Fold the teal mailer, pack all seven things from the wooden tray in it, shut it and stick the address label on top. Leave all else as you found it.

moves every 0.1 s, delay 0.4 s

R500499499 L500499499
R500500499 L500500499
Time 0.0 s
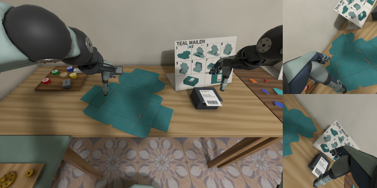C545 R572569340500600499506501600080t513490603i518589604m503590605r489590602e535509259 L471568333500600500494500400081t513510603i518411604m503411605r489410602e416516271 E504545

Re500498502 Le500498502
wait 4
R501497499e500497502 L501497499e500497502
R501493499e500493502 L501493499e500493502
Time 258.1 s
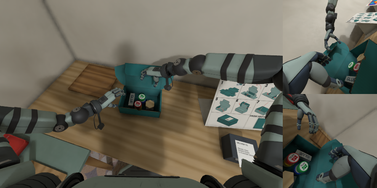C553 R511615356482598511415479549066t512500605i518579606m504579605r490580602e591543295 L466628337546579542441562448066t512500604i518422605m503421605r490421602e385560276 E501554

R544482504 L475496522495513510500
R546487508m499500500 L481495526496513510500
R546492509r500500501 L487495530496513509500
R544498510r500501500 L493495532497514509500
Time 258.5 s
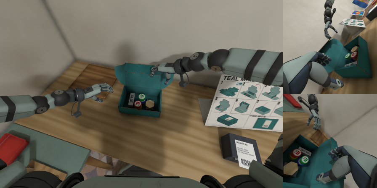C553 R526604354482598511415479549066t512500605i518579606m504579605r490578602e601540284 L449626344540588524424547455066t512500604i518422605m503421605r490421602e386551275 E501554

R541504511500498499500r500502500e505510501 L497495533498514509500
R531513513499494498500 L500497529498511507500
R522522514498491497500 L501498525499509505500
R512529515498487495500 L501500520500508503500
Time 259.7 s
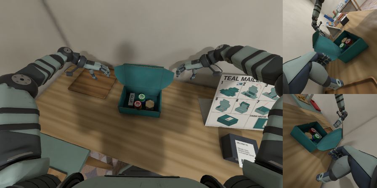C554 R561622370491600501402491518066t512500605i518579606m503579605r490579602e592554297 L442624375521598500402521494066t512500604i518422605m503421605r490421602e413568304 E501554

hold
hold
L501499497
hold
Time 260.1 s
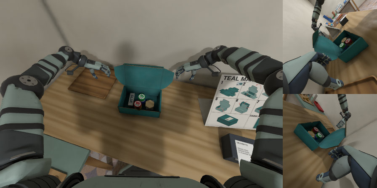C553 R561622371491600502402491518066t512500605i518579606m503579605r490579602e592554298 L442623375521598501402521494066t512500604i518422605m503421605r490421602e413568305 E501554

hold
hold
R500499499500499500500
B502504496
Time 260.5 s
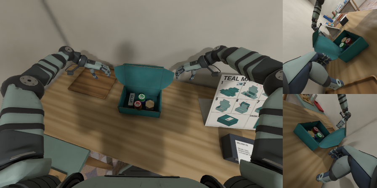C553 R561622371491600502402491518066t512500605i518579606m503579605r490579602e592554298 L442623375521598501402521494066t512500604i518422605m503421605r490421602e413568304 E501554

B506516484
B511529469
B514536462
B513533467
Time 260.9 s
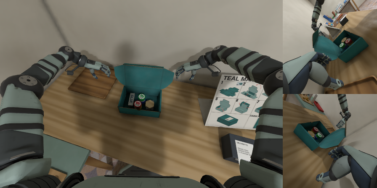C553 R561622371491600502402491518066t512500605i518579606m503579605r490579602e591555298 L442623375521598501402521494066t512500604i518422605m503421605r490421602e412568304 E501554

B508521480
hold
L508495495501500501500
hold
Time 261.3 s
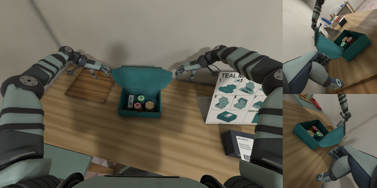C553 R561622371491600502402491518066t512500605i518579606m503579605r490579602e591555298 L442623375521598501402521494066t512500604i518422605m503421605r490421602e412568306 E501554

hold
hold
hold
hold
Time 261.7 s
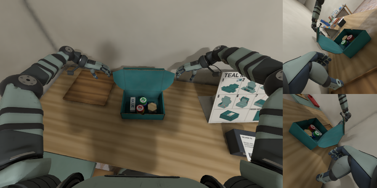C553 R561622371491600502402491518066t512500605i518579606m503579605r490579602e591555298 L442623375521598502402521494066t512500604i518422605m503421605r490421602e412567304 E501554

L501498497
hold
hold
R495501496501496506500 L507498496500501500500
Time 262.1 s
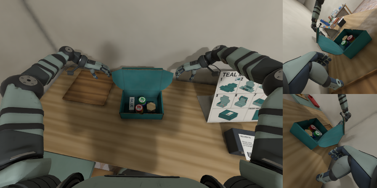C554 R561622371491600502402491518066t512500605i518579606m503579605r490579602e592555298 L442624375521598501402521494066t512500604i518422605m503421605r490421602e414567304 E501554

R490503492502492511500 L513497493
R491502489501493509500 L514496489500501500500
R492498487 L511495486
R492495484 L507494484
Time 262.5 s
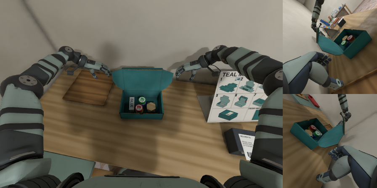C553 R561622371490599502402490517066t512500605i518579606m503579605r490579602e592556298 L442623375521598501402521494066t512500604i518422605m503421605r490421602e413567304 E501554

R493494482500499501500 L505494482500501500500
R493493479500496501500 L506493479500504500500i500498500
R492493479500493500500i500503499 L508493478500507500500i500496500
R493494485i500506499 L507495485501506500500i500493499
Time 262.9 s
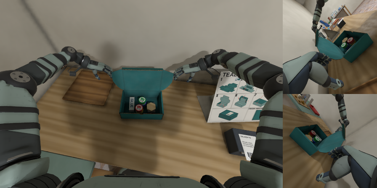C554 R556622366480598502403480509066t512500605i518579606m503579605r490579602e596556295 L447622370521598501402521495066t512500604i518423605m503421605r490421602e411559301 E501554

R496497494500498500500i500510499 L504497494i500490499
Ri500512499 Li500487498
R499500499i500505499m501501500 Li500491498
Ri500500499
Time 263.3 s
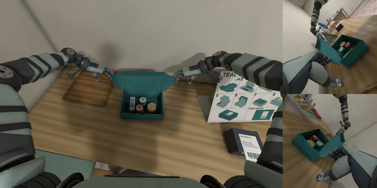C553 R554620358479598501402479503061t512500605i517570606m503579605r490579602e599552292 L450619362521598500402521502062t512500604i517429606m503421606r490421602e409552299 E501554

R502498499i500499500 L498499499500500501500i500498499
R508498501500500498500i500499500 L494498501500500502500i500501500m501500499
R512498502500500496500m501500500 L491497503500500503500i500502501
R513497503500500496500i499498500 L491498504500500504500i500503501
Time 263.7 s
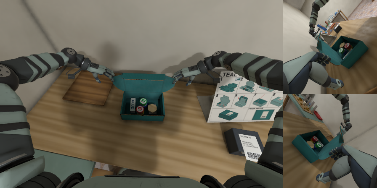C554 R554620358479598500402479502067t512500605i518581605m503578605r490579602e598552292 L450619362521598500402521502068t512500604i518417604m503421606r490421602e409552299 E501554

R512497503501500496500 L491499504501500504500i499504501
R512498503502500496500 L492498503502500504500i500504501
R509500501505501497500 L494499503505499503500
R505502500510503498500m499500500 L497502502510498501500
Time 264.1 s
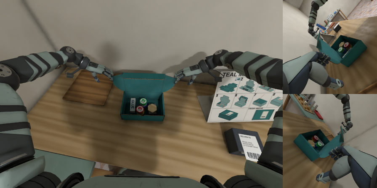C553 R557619359483599500402483502067t512500605i518580605m503579605r490579602e597551293 L447619364517598500402517502068t512500604i518417604m504421605r490421602e410552299 E501554

R502504500514504499500 L500504501515497499500m499500501
R501504500517504500500 L500504501517497499500
R500504499517504500500 L500504502517497499500
R500505500517504500500 L501505502516497499500
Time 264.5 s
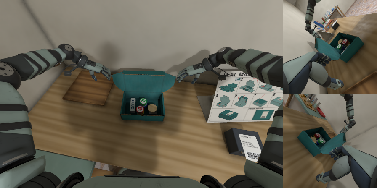C554 R562619361488599509401488503066t512500605i517579605m504579605r490579602e599548290 L444619366513599508401512502066t512500604i518421606m504421605r490421602e411549298 E501554

R500506501517504500500e514507488 L501505502516497499500
R500506500517504500500e514509488 L500505502517497499500
R500504499513503500500e510507492 L500504501514498499500
R500501499507501500500e504504497 L500502500507499500500
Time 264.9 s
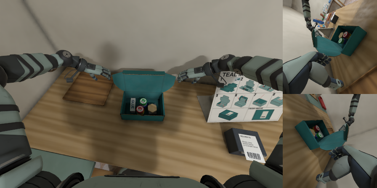C553 R562621362489595531401487506066t512500605i517579605m503579605r490579602e605547284 L444621368513594530401513501066t512500604i518421606m503421606r490421602e409544295 E501554

hold
hold
hold
hold
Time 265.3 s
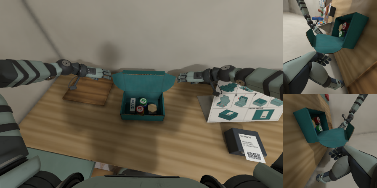C553 R562623363491586551401485508066t512500605i517579605m503579605r490579602e609550280 L444623370513586550401514500066t512500604i518421606m503421606r490421602e407544294 E501554

hold
R499498497 L500498498
hold
hold
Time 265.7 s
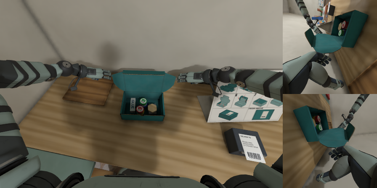C553 R562623363491585551401485507066t512500605i517579605m503579605r490579602e610550280 L444623370512586550401514500066t512500604i518421606m503421606r490421602e407543293 E501554

hold
R496500494501499503500 L506500493500502497500
R491501489501497505500 L512500488501504494500
R490500488501498504500 L512500488501503495500
R491499489500499502500 L510499489
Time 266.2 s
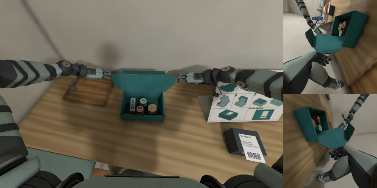C553 R562623363491585551401485507066t512500605i517579605m503579605r490579602e610549280 L444623370512586550401514500066t512500604i518421606m503421606r490421602e407543293 E501554

R492498488m501502500 L508498487m501497499
R492498485m501506500 L508498485
R491498483m502509500 L509498483m502490499
R491498483m502511500 L510498483m502488499
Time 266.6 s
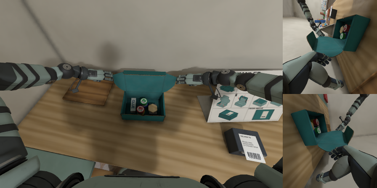C553 R559623359485584552402480505063t512500605i517579605m502574605r490579602e612551277 L449623366519584550402520504063t512500604i518421606m502427606r490421602e405543292 E501554

R494500489m502512500 L507499489m502487499
R497500496m502510499 L503500496m502490499
Rm501508499 Lm501493500
hold
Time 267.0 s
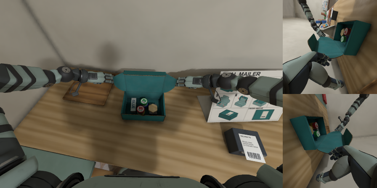C553 R556622353484584552402479505064t512500605i517579605m503575606r490579602e614550274 L451622360520584550402521504064t512500604i518422606m503425605r490421602e405540290 E501554

Rm500504499 Lm500498500
Lm499500500
Rm500502499 Lm499501500
R497498496499498499500 L504498496499502501500
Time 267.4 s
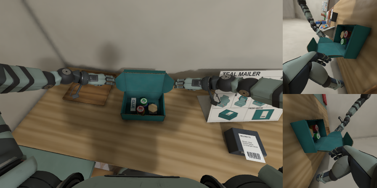C553 R555622352485584551402479505067t512500605i517579605m504581605r490579602e614549273 L452622359520584550402521504068t512500604i518422606m505417605r490421602e405539289 E501554

R491496490497494496500m499502500 L513496490496507504500m500501500
R484493487493492495500m499502500 L520494486493509505500
R479493488487494498500m500501500 L523493487487506504500m499500500
R477493492483498500500m500501500 L523494490483502503500m500499500
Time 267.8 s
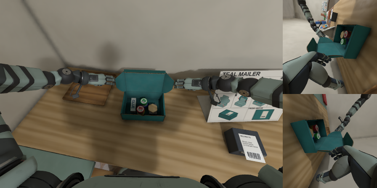C553 R555622352485585551402480505067t512500605i517579605m504581605r490579602e614549273 L452622359520584550402520504067t512500604i518422606m504419605r490421602e405539289 E501554

R477495497482501501500m500501500 L522495495482499502500m500499500
R478496501482503502500 L521496498483497500500
R480497503484507502500e487504518 L520497500484493499500
R483498503488508502500m500501500 L517499501487492499500
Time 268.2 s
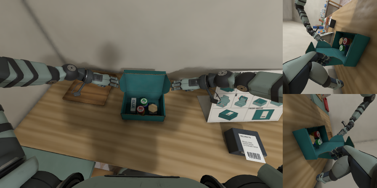C553 R548620347484592537401483498066t512500605i517579605m503580605r490579602e608543278 L460620353519592535402516511066t512500604i518422606m503422605r490421602e413534292 E501554

R492499501494505501500 L509499500494495500500
R502500497497504501500 L498499498497496499500m500501500
R516499493495508503500 L484499495495492498500
R526499492494512504500 L473499495494488497500r500498500e477505489
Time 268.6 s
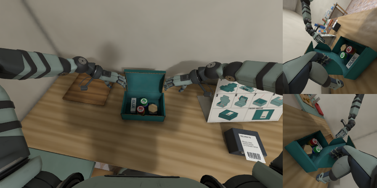C553 R539619347483598512402482512066t512500605i517579605m503579605r490579602e603544285 L470619352518598511402518498066t512500604i518422606m503420605r490422602e417536295 E501554

R530499495496515502500 L469499498496485498500r500499500
R528492499498516501500 L471492503498484499500
R521476503499516500500m500500501 L479476505499484500500r500501500
R513465508500516500500m500499500 L488465509500484500500
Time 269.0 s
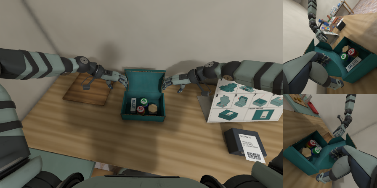C553 R544619345480598507405479525066t512500605i517579605m503579605r490579602e607545280 L464619351520598506403521484066t512500604i518422606m504422605r490421602e411537292 E501554

R504467516500516500500 L498467516500485500500
R498476528500515500500 L505476527499485500500
R492487540500514500500 L512489539499485501500
R484497543500513500500 L519498541500487501500
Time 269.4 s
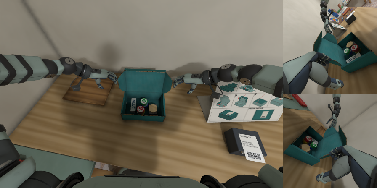C553 R553612346481598509413479545066t512500605i517579605m503580606r490579602e612543271 L455612353519598508409521464066t512500604i518422606m503422605r490421602e406531284 E501554

R476504533501512499500 L527504530501489500500
R471509516501509499500 L530509513501491500500
R471515496501506500500e490506515 L529516493501494500500
R477518486501504500500 L522518484501496500500
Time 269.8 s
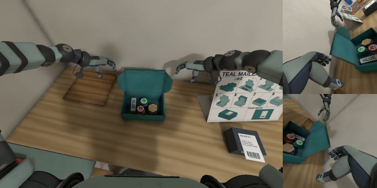C553 R551604361484598513426479563066t512500605i517579605m503579605r490579602e605540280 L459604368517598511420520444066t512500604i518422606m503422605r490421602e414531290 E501554

R489511490 L510510489
hold
hold
hold
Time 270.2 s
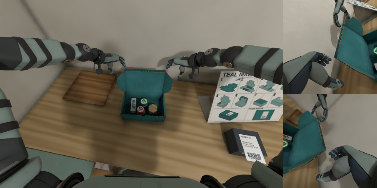C553 R540610365486598515434480572066t512500605i517579605m503579605r490579602e600541285 L471610371515598514427521435066t512500604i518422606m503422605r490421602e420531293 E501554

hold
R496498489503500503500 L501498489502501497500
R491498479506500505500 L503498480505501494500
R488499475507500506500 L506499476506500493500
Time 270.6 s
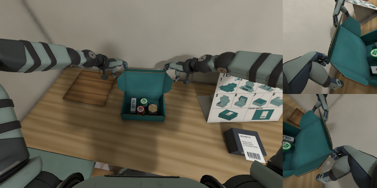C553 R538612364487598516434479573066t512500605i517579605m503579605r490579602e599541286 L472611370515598514428521434066t512500604i518422606m503422605r490421602e421531293 E501554

R486501476507500506500i501500501 L509500475506500493500
R486504477506500506500 L511503476506500494500
R486506479504500505500t501500500 L511506478505500495500e489508499
R486508480503500503500i501499500 L511508479503500496500
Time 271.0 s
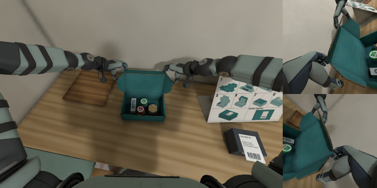C553 R535611359482596521436472571066t512500605i517579605m503579605r490579602e604543282 L473611365521596519428528436066t512500604i518422606m503422605r490421602e415531290 E501554

R486509480503500502500i501498500 L511509479502500497500
R489511478 L507511478t502499501
R494512478t502499500i500501500m500502500r500502500 L503512477t502501501i500498500m500498500r500498500
R497513478i500503500 L501513477t503502501
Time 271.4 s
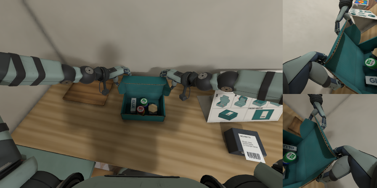C553 R529613350474592529439461569067t512499604i518579606m503579605r490579602e607546281 L478613356528592526431539438067t512500604i518422606m503422605r490421602e411533289 E501554

R499514478 L499514478m500498500r500498500
R500515479498500499500t502499500i500501500 L497515479499500501500
R501516480497500497500t502499500i500499500 L496514481498500502500t502500500
R501510488 L497508488498500502500t501501500r500501500
